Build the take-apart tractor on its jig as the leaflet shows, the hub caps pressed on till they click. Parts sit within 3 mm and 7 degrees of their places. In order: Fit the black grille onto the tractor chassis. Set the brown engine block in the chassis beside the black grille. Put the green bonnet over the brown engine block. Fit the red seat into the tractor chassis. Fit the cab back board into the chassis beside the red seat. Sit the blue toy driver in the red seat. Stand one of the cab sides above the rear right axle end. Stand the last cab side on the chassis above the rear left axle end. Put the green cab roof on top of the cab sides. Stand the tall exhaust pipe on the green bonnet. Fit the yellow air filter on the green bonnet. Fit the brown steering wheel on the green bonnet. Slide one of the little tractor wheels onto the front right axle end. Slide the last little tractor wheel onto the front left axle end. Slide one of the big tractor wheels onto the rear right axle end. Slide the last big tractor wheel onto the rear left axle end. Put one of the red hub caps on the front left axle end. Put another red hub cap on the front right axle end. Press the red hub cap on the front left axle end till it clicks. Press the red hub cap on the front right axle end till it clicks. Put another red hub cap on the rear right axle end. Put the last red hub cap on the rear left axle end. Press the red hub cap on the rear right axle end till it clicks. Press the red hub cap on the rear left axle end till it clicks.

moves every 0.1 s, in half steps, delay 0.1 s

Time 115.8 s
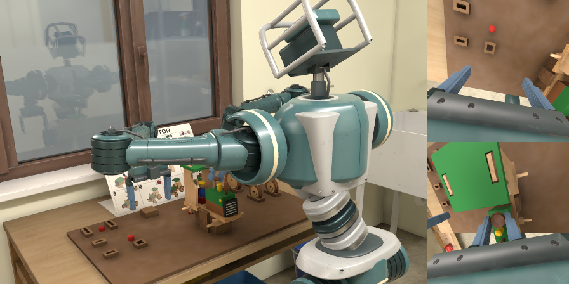C514 R497610576466594494578532554028e573555627 L451616545500600500581500558105e445555470

R497500500514500482500
R496500498512500483500e468476474
R496502498512500483500
R496502498511500484500
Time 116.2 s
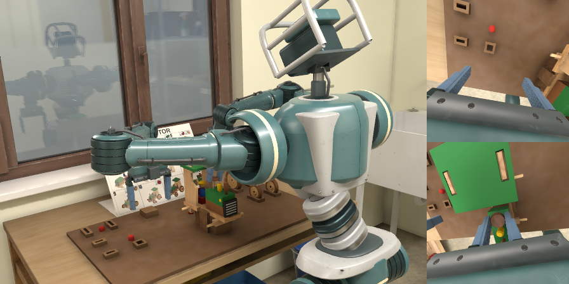C514 R496610575479598502581516557028e565551621 L451616545500600500581500558105e445555470

R498504497509500486500
R498506497507500490500
R498510497504500495500
R497512500
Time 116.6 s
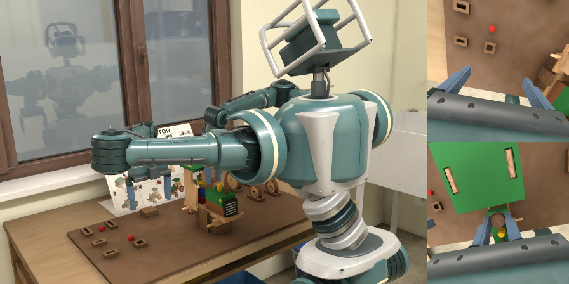C514 R496611574490599510582503557028e559549615 L451616545500600500581500558105e445555470

R498512501
R500510500
hold
hold
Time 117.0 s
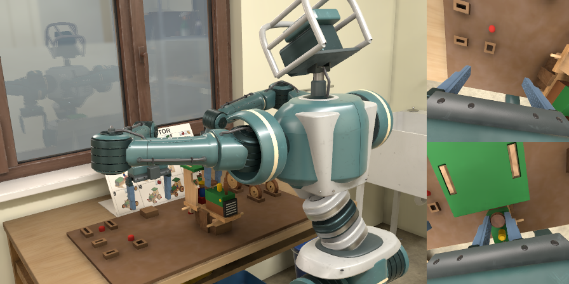C514 R495614574490599510582502557028e559550615 L451616545500600500581500558105e445555470

hold
R500500500500500500513
hold
hold
hold
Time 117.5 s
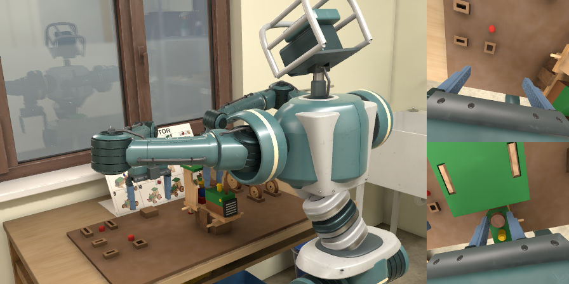C514 R495614574490599510582502557041e559550615 L451616545500600500581500558105e445555470

hold
R500484500
R500466500500500500539
R511460514501492502500
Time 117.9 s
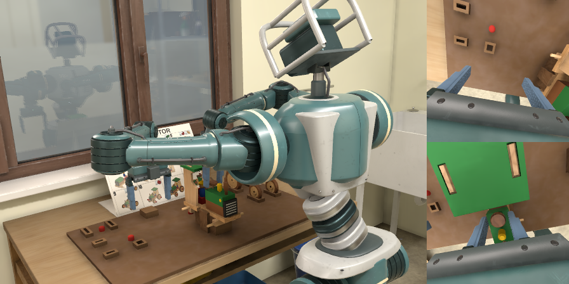C514 R495612574490599510582502557041e559550615 L451616545500600500581500558105e445555470

R525466531502482503500
R537480547505472504500
R543494555506468505500
R547502557508466507500e573496545
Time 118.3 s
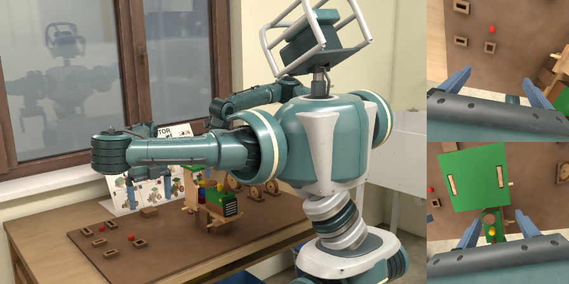C514 R500605580486598511574503567074e566546620 L451616545500600500581500558105e445555470

R547506557508464507500e577502543
R546508555506464505500e579506539
R546510555505464504500
R547510557506466505500
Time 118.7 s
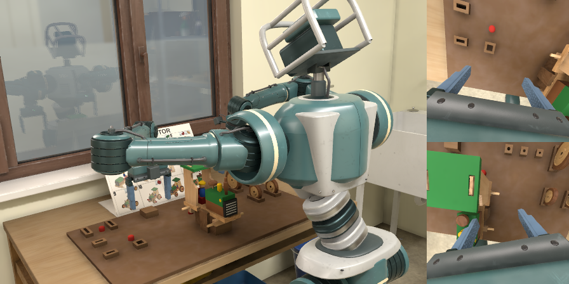C514 R510606593478597512554502584080e582547630 L451616545500600500581500558105e445555470

R547512557506466505500
R545516554506464505500
R545518554506464505500
R546518555506464505500
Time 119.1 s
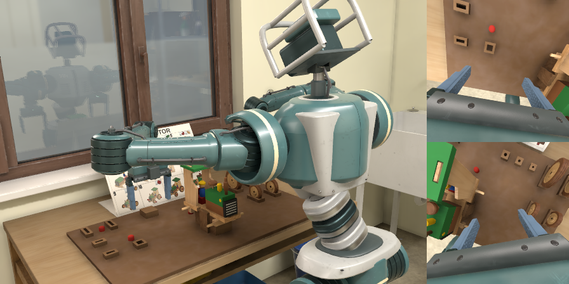C514 R520609606470595511529498596080e602551636 L451616545500600500581500558105e445555470

R546518555508464507500e593516501
R544522552508466507500
R544524552506464505500
R544528552506464505500
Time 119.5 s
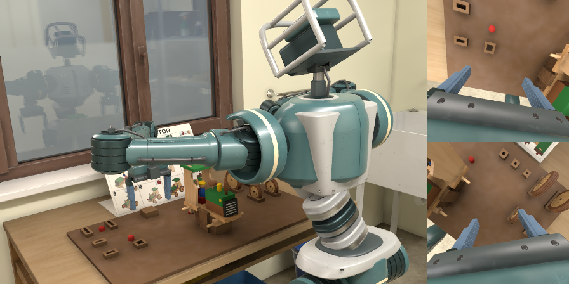C514 R530613618463593508504493600080e621555637 L451616545500600500581500558105e445555470

R543530551506464505500
R543530548506464505500
R541532549506464508500
R541534549506464508500
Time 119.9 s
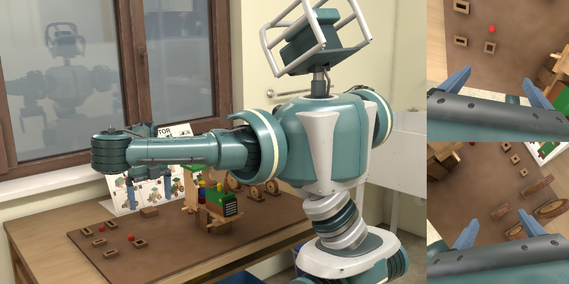C514 R540619630458591502477487597080e637560634 L451616545500600500581500558105e445555470

R541534549508464507500
R538532544506466505500
R533530538506472505500
R526524528505478504500
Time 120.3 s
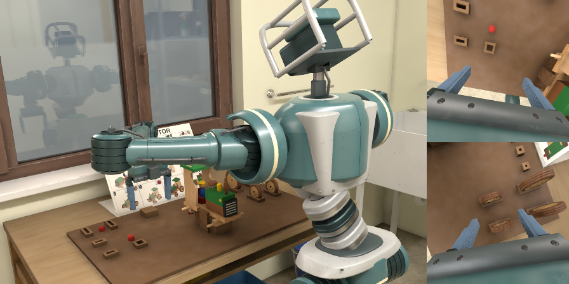C514 R549627640454589495454481587080e646564630 L451616545500600500581500558105e445555470

R516514518504486502500
R507506510503492500500
R502502503
R501500502500500500500
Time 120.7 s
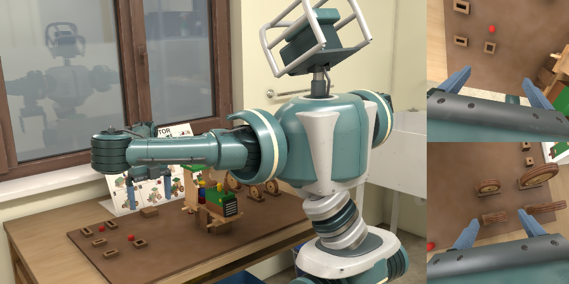C514 R553631645453588493445477580080e649566628 L451616545500600500581500558105e445555470

R500500500
R500502500
R500516500
R502532499e497502502
R502542499
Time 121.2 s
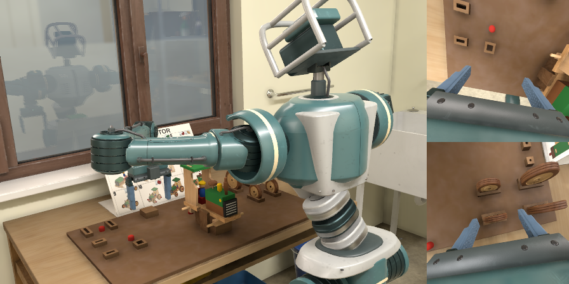C514 R553632645453588493445477580080e649566628 L451616545500600500581500558105e445555470

R500544500
R500542500
R500534500
R500520500
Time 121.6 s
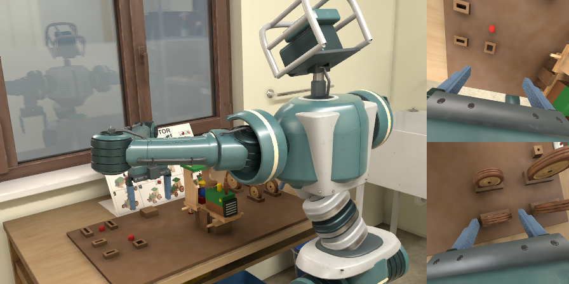C514 R553641645453588493444477580080e647568629 L451616545500600500581500558105e445555470

R500508500
R500502500
R500502500
R500500500500502500472
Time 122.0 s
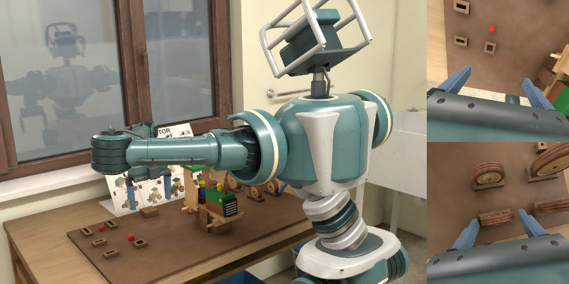C514 R553644645453588493444477580080e646569629 L451616545500600500581500558105e445555470

R500500500
hold
hold
hold
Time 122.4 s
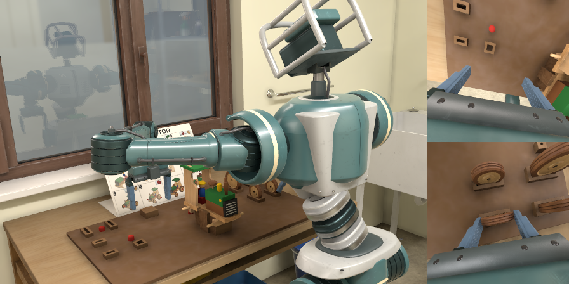C514 R553644645453588493445477580063e646570629 L451616545500600500581500558105e445555470

hold
R500494500
R500478500
R497458492
R491440477497498500500
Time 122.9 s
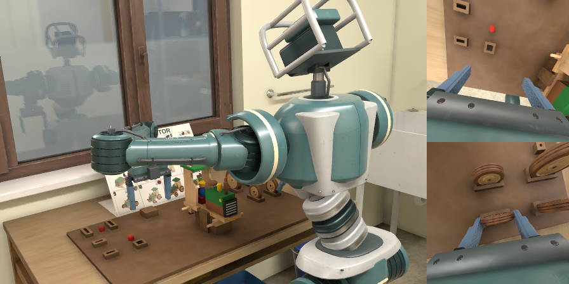C514 R553642645453588493445477580062e647569629 L451616545500600500581500558105e445555470

R479438456495498496500
R468452429494500495500e481478512
R459470411494500495500
R456482403492500496500
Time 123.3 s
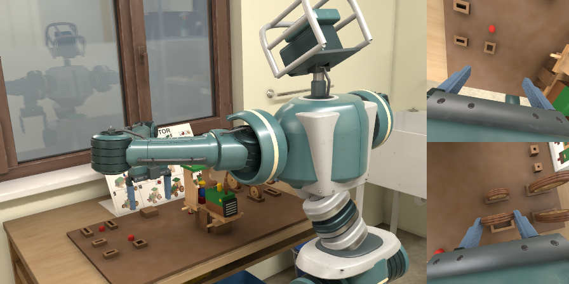C514 R549630635455589490444481581062e646565630 L451616545500600500581500558105e445555470

R456494401492498496500
R457500402492498496500
R455506399492500496500e424502522
R454512402494500495500e416506520
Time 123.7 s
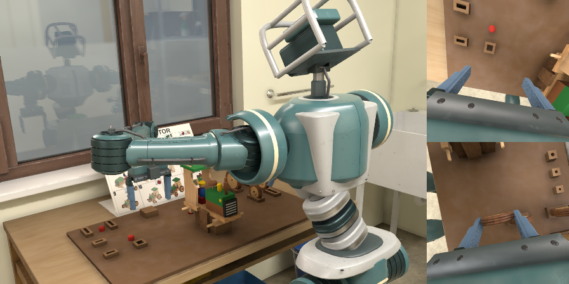C514 R539628614458589485443487581062e635565634 L451616545500600500581500558105e445555470

R457520402494500495500e413512517
R458528404492500496500e407522509
R459532411492498496500
R463536420494498495500
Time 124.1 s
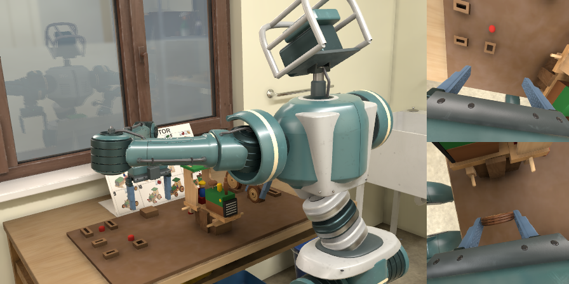C514 R529632592461590479443494582062e615567637 L451616545500600500581500558105e445555470

R471534434495500496500
R481524454
R488514474
R496506491498500501500
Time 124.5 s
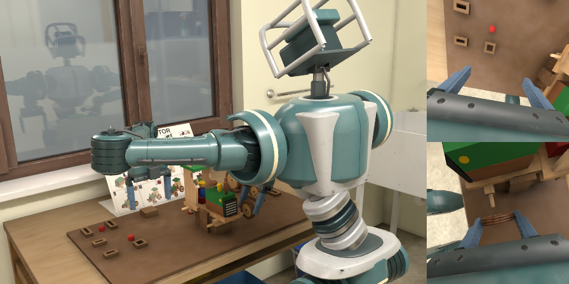C514 R523639577464590476442499581062e600574636 L451616545500600500581500558105e445555470

hold
hold
hold
R499498498
R495498496
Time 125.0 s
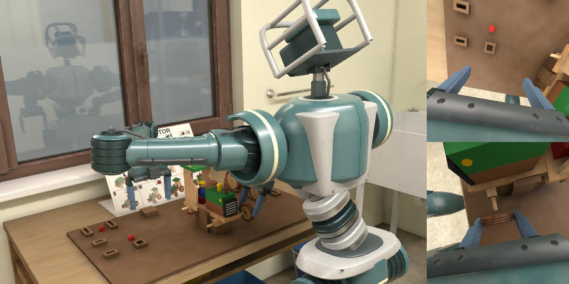C514 R522640576464590475442499581062e599575636 L451616545500600500581500558105e445555470

R492500493502502499500
R492500493
R491500494
R491500494
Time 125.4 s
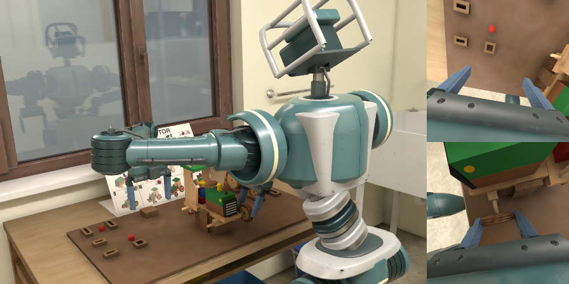C514 R521640574464590476443499582062e597575635 L451616545500600500581500558105e445555470

R491500494
R492500496
R494500495
R492500493
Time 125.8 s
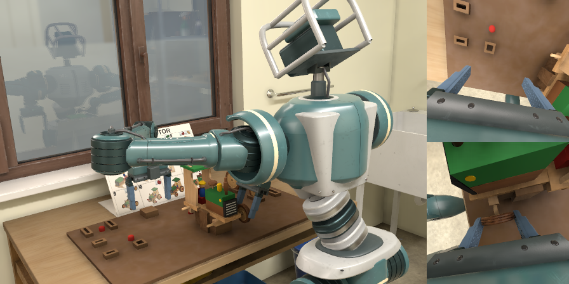C514 R519640573464590476443499582062e594576635 L451616545500600500581500558105e445555470

R490500493
R491500494
R491500494
R492500493
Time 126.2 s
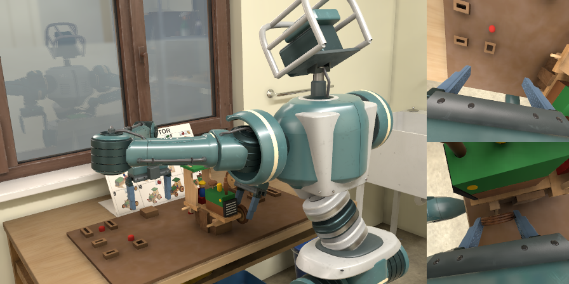C514 R517640572464590476443499582062e592576634 L451616545500600500581500558105e445555470

R494498495
R494500495
R495500496
hold
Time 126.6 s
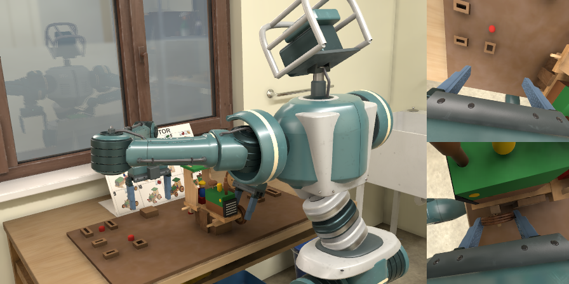C514 R516640570464590476443499582062e590576633 L451616545500600500581500558105e445555470

hold
R499500498500500500514
hold
R500500500
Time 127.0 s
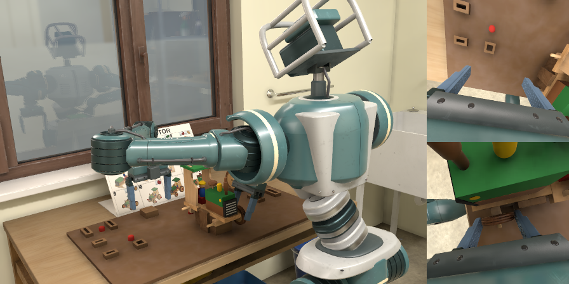C514 R515640570464590476443499582070e590577633 L451616545500600500581500558105e445555470

hold
R501498502 L501498502500500500474
R505486504 L510488510500504500500
R512468509500500500530e514470509 L522474523504512502500
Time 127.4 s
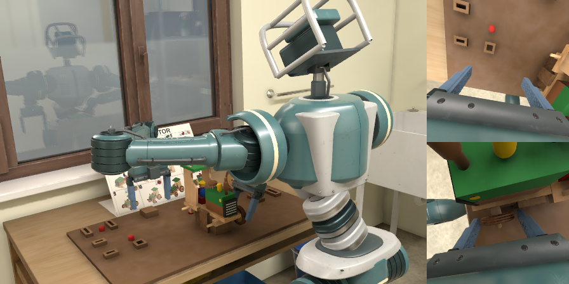C514 R516640570464590476443499582076e590577633 L451616546500600500582500558097e445555470

R519458528e532464513 L540458540507522502500
R523458548501500502500e551466515 L556444555510530503500
R522468573504500502500 L566436565511534502500
R519484593505500504500 L568438569512536503500
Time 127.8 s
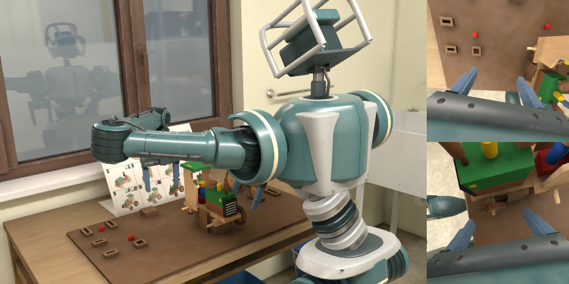C514 R520631578463590477443498582102e597570636 L461606556499600506591499542079e444551478

R516492602506500505500 L570444570512536503500
R516494605506500505500 L572448574512536503500
R515494604507500502500 L575456574511536502500e510462577
R514494606508500504500 L577462577512538503500e516464582
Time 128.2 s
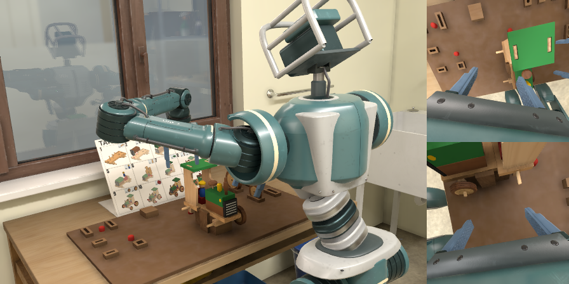C514 R523629601460590481443492582106e613567638 L476594571499599515599499516079e444543493

R517494607508500504500 L580474580514536502500e522474586
R516494605506500505500 L580486578513534500500e525482584
R514492606506500505500 L581498579512536503500e527492587
R515494604508500504500 L580512578512536503500e530500585
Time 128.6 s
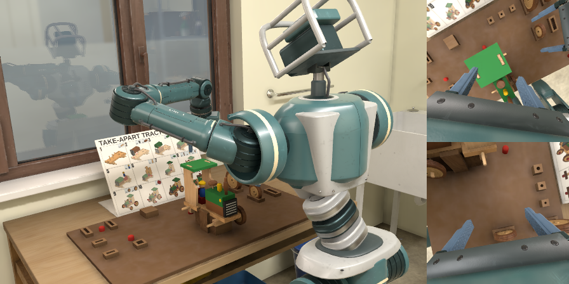C514 R527627625457589486443485581106e623565637 L494589589502597524599501488079e448537512

R515494604508502504500 L578528574512536503500e531508579
R516494605506502505500 L572542571514536502500e532516573
R517494607506500505500 L568554569514536502500
R516494605508500504500 L565562564512536503500
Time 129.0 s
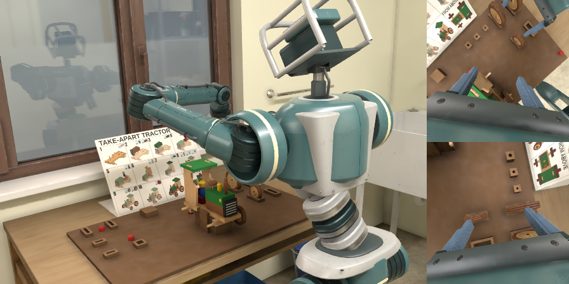C514 R531626648454588491445479581106e628566636 L510596605508595531592505461079e455538530

R512494596508500504500 L561570559512536503500
R510494584505500504500 L557576557512536503500
R508496564505500504500 L555584554512536503500
R505498541e491496502 L554586552514534502500e537552547
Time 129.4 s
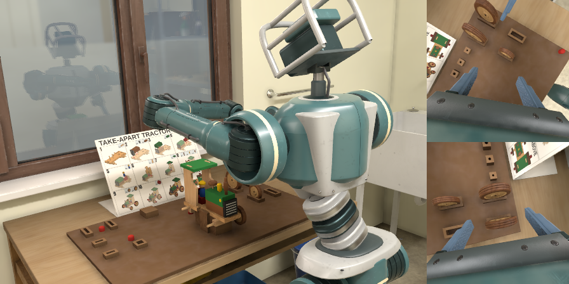C514 R534624668451587495445474580106e626567636 L524611618515592536578512438079e462548545

R504498522 L549582549512532503500
L541574542511530504500
L530558530508522501500
L519538518506514501500
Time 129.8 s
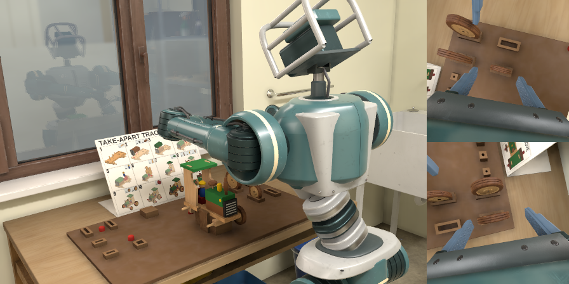C514 R534624672451587496445473579106e625567636 L535628628522589539561519423079e471559554

L507520510
L501508504
hold
hold
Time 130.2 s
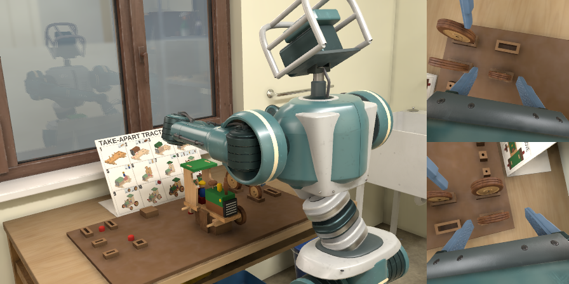C514 R534624672451587496445473579106e625567636 L536631630523589540558520421079e473563556

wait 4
L499518498
L499536498
L500544500502502499500
L500544500
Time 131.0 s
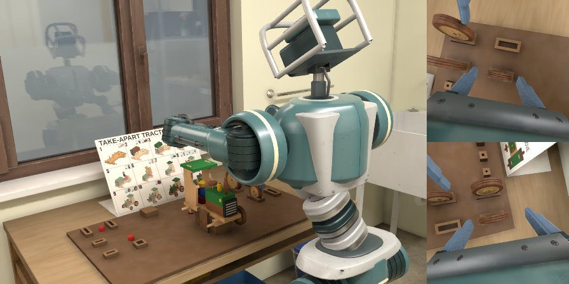C514 R534624672451587496445473579106e625567636 L536635630523589540558520421079e473566556

L500540500500500500500
L500530500e509510506
L500518500
L500508500
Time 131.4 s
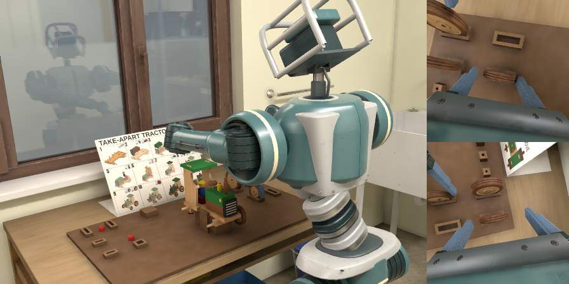C514 R534624672451587496445473579106e625567636 L536644630523589540558521421079e474570557

hold
hold
L500500500500500500472
hold
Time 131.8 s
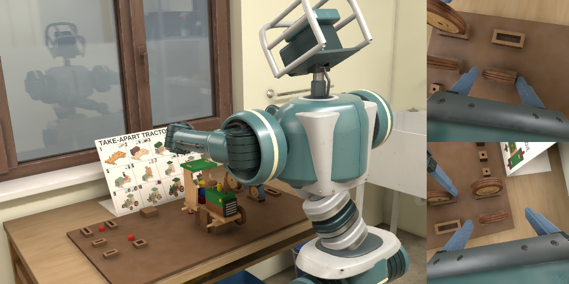C514 R534624672451587496445473579106e625567636 L536645630523589540558521421079e475570557

hold
hold
hold
hold
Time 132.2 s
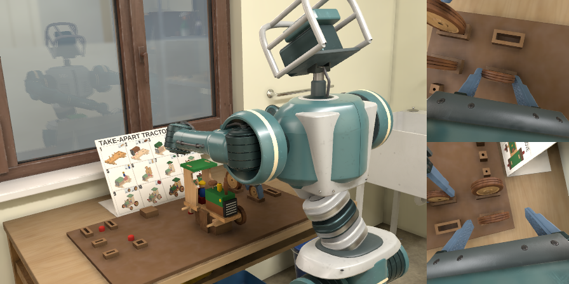C514 R534624672451587496445473579106e625567636 L536645630523589540558521421062e475571557

L500496500
L500482500
L499464498
L493442488
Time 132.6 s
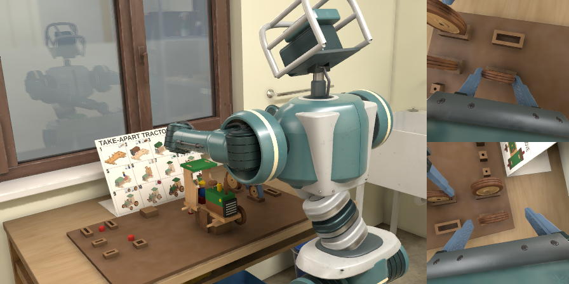C514 R534624672451587496445473579106e625567636 L536643630523589540558521421062e474570557

L487428475499500498500
L478416464496500498500
L472412456e460440463
L470410450496500498500
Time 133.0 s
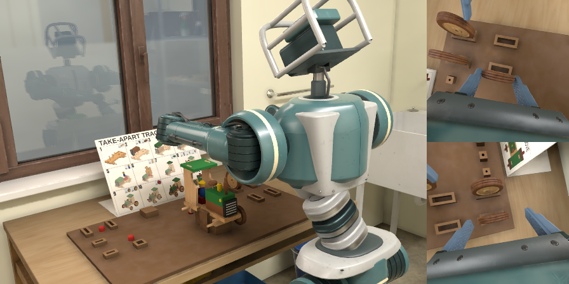C514 R534624672451587496445473579106e625567636 L533628625524589539558520421062e468561552

L471410447496500498500
L465414443496500498500
L462422439495500496500
L458434429e458464429
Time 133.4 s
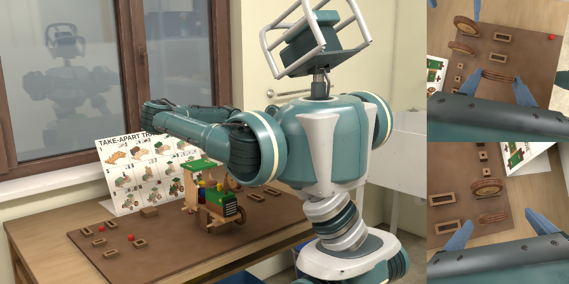C514 R534624672451587496445473579106e625567636 L526609614525589537558517421062e459550541

L454442422496500498500
L450456415495500496500
L447468412495502496500
L446478411496500498500
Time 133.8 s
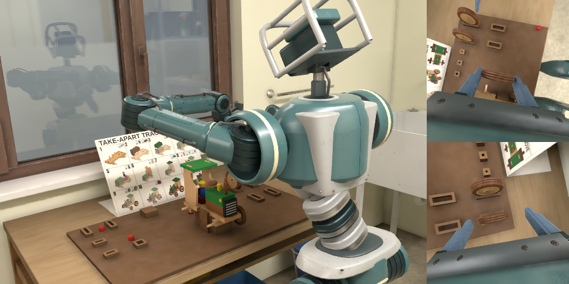C514 R534624672451587496445473579106e625567636 L517596597527590535559514420062e450544523

L445486409496500498500e472506391
R500500500 L444496407495500496500
L442506406495500496500
L445520409493500498500
